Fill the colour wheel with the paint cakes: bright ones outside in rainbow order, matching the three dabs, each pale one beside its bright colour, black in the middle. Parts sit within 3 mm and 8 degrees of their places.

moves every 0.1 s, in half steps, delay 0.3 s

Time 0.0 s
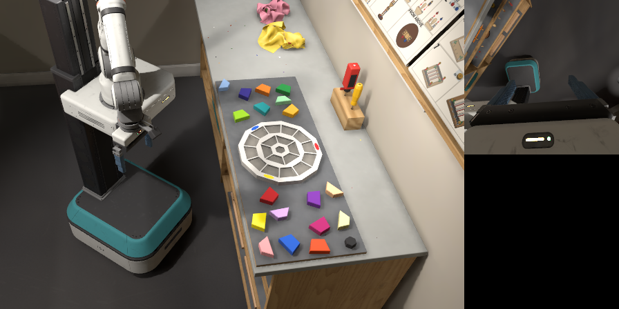C547 R443750473500600499449500414110e420646552

hold
B500500497
B500500488
B500500474
R498500499 B500500456
B500500440
R497500500 B500499425
R497500500 B501499411
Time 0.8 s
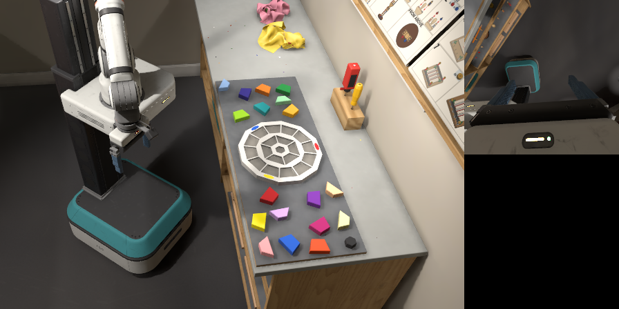C547 R439750472500600499446500416110e418646551

B501499400
R498500499 B501499392
R499500502500502500500 B500498384
B500497383
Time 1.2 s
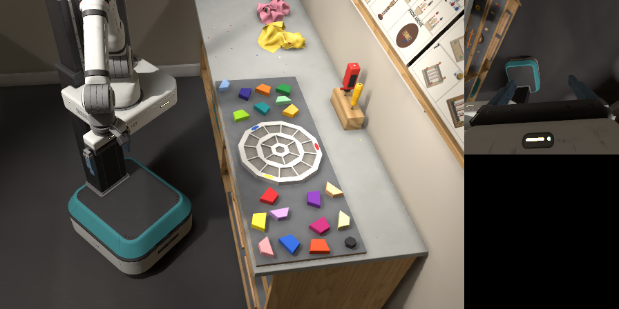C547 R420750467500600499434500425110e413646549

R500500500 B500496383
B501494387
B501494394
B500495404
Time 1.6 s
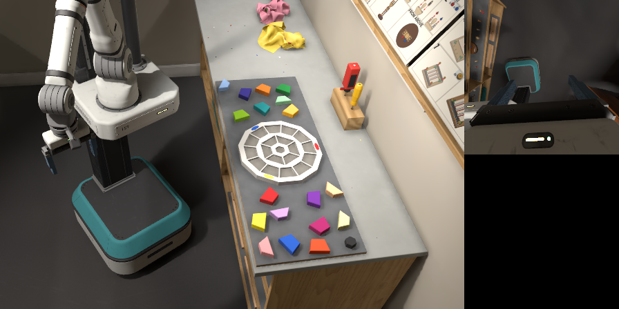C547 R397750466500600500420500440110e407646548

B499494418
B499492436
R501502496 B498492452
R503498500500498500500 B497492468
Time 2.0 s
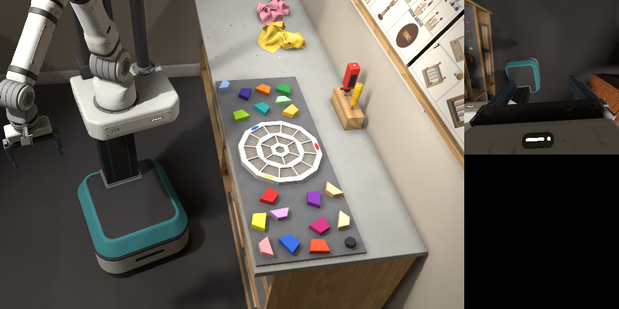C547 R370749469500600499408500460110e397646546

B500491480
R501500498 B508491488
R503502497 B518491495
B528492504
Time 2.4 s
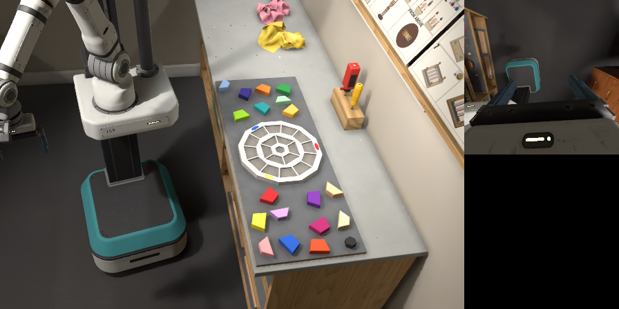C547 R362749471500600499406500466110e395646546

B536493514
B543494517
B547495518
B550496519
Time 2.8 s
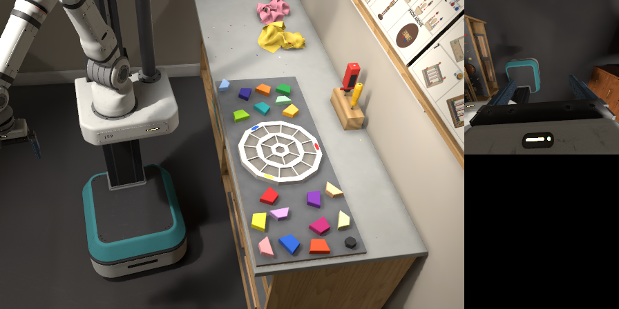C547 R361749462500600499405500470110e396646536

B551496519
B550497519
B546498519
B541498519
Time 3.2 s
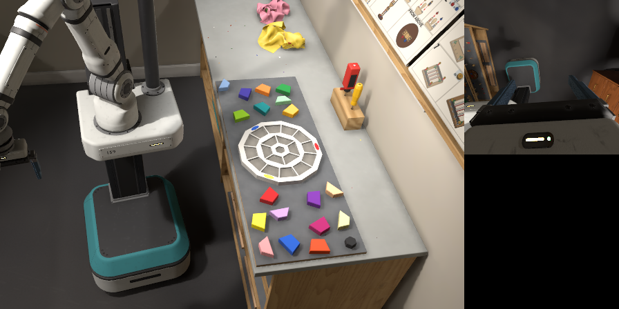C547 R367750443500600500405500470110e402646517

B534499519
B526499520
B516499519
B507499518
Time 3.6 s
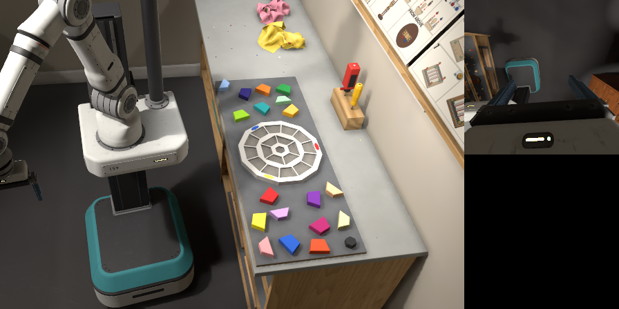C547 R372750426500600500405500470110e407646500

B502500518
B501501520
B501501527
R503500500 B502501536
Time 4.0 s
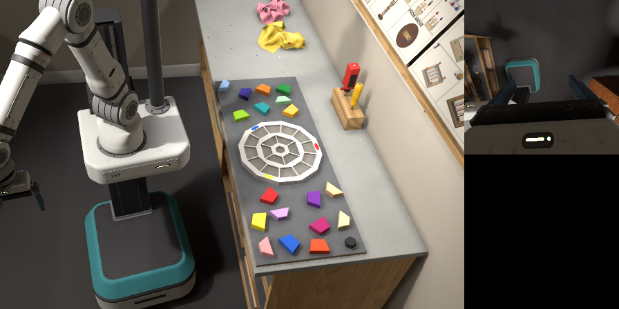C547 R375750421500600500405500468110e409646496

B503501545
B504501554
B504501563
B505502573
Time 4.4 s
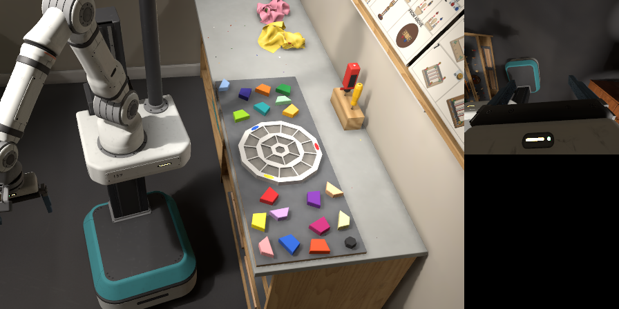C547 R383749418500600500407500462110e412646495

B506503583
R504500498 B507503592
B507503600
B509504607
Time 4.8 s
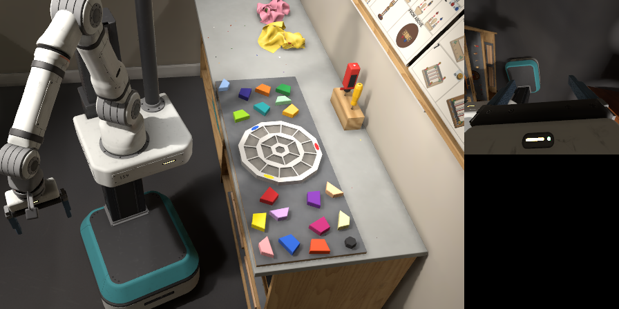C547 R396750414500600500412500452110e416646494

B509504612
R502500501500498500500 B508504618
R496500502 B509507618
B511510615
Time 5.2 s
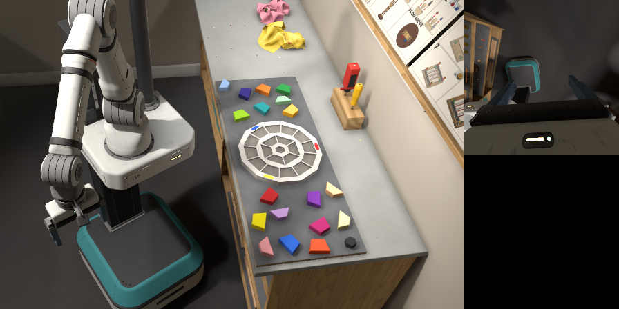C547 R426750409500600500425500434110e428646491

B509506611
B508506613
B513513600
B510509591
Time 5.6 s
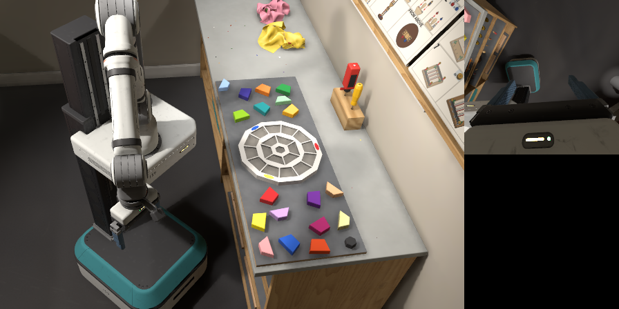C547 R462750413500600500448500415110e440646492

B508506591
B508512588
B507513586
B504510587
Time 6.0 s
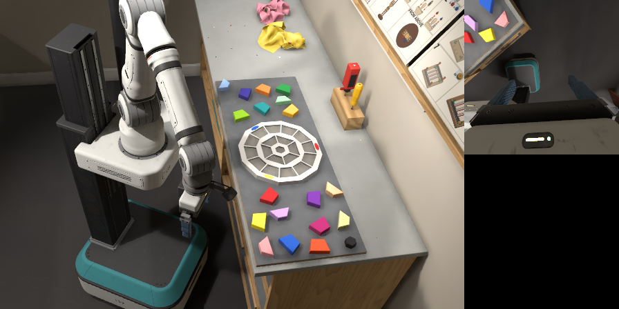C547 R493750424501600500472500404110e453646496

B507514583
B507517570
R508500509 B503513564
R488500487 B502515564
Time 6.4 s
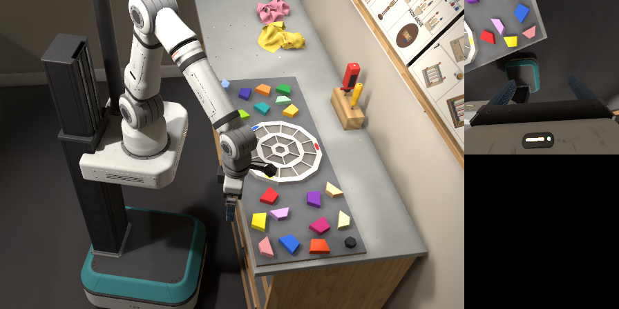C547 R519750443501600500495500400110e464646503

R497500497 B503519553
B501518550
R497500495500502500500 B500517548
B500520538
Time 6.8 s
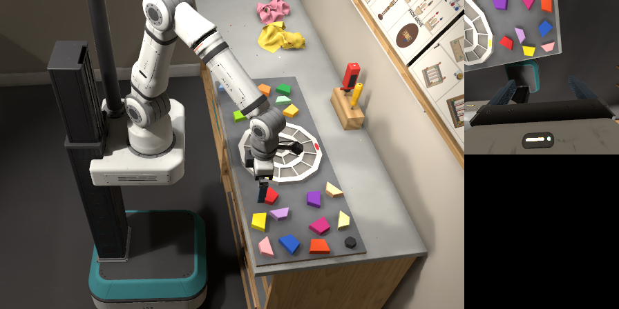C547 R535750459500600499510499401110e470646508

R503500505 B500521532
B499520528
B499521520
R500500500
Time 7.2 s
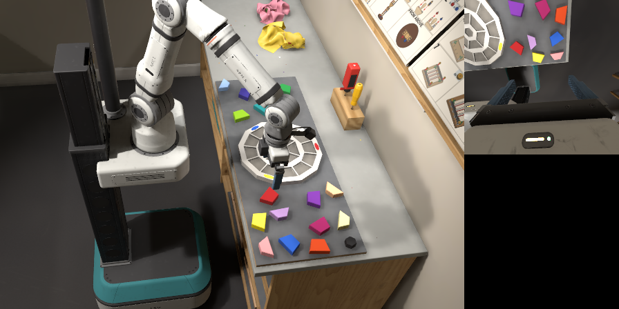C547 R542750468500600499519499402110e472646511

hold
hold
hold
hold
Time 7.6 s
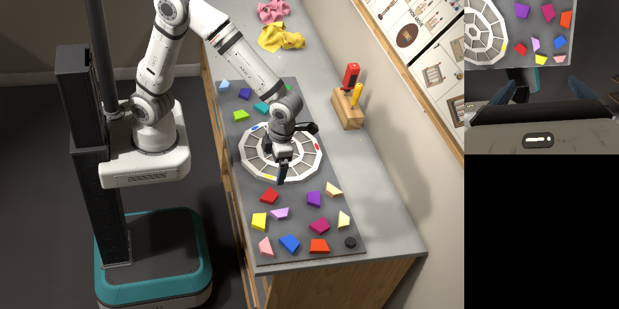C547 R543750470500600499521499402110e473646511

R500500500
hold
hold
R517512493500502500460 B500500500
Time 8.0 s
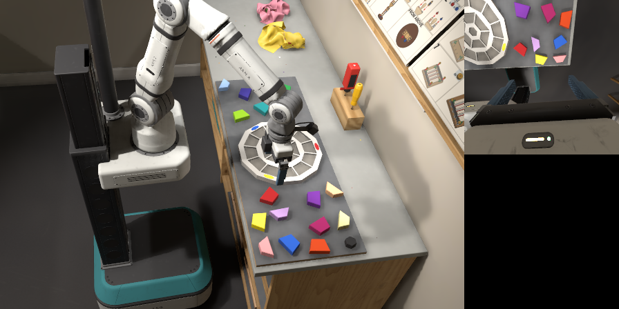C547 R543750470500600500521499402110e473646511

R537530482500504500460
R564554469500506500460
R584570459500506500500
R596584456500508500460
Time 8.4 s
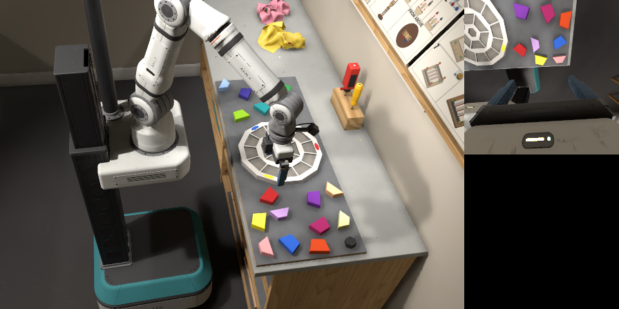C547 R546752468500600500520500402110e476648509

R597592455498508499467
R595600455498508499500
R591606457498508499500
R585614460500510497500
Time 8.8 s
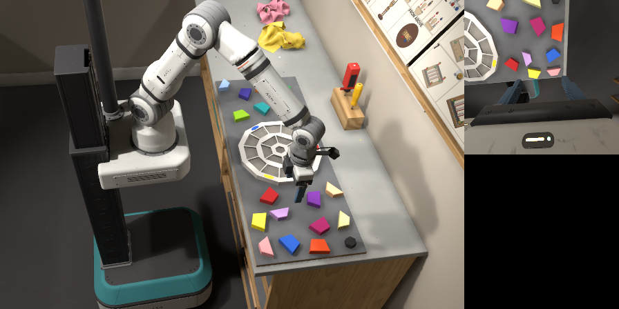C547 R562766461499600500516500401078e491655501

R576618465500510497500
R559620472498508499500
R544614480498508499500
R526592488
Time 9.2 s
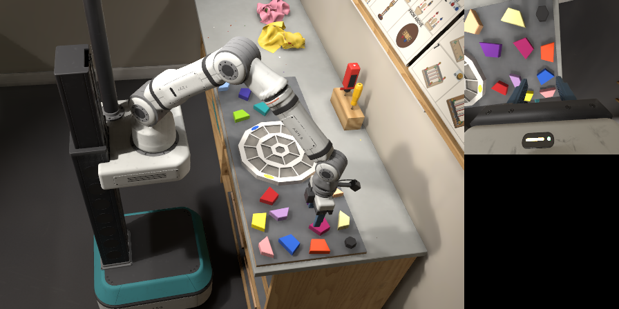C547 R581791452500600500509500400058e515678489

R512564495500504497500
R503534497
R500514500
hold
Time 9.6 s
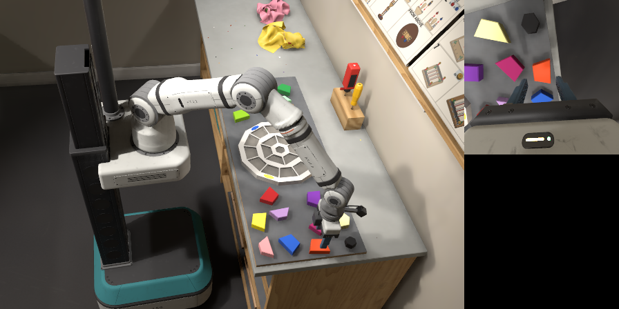C547 R587810449500600500505500400058e524692484

hold
hold
hold
R501520498
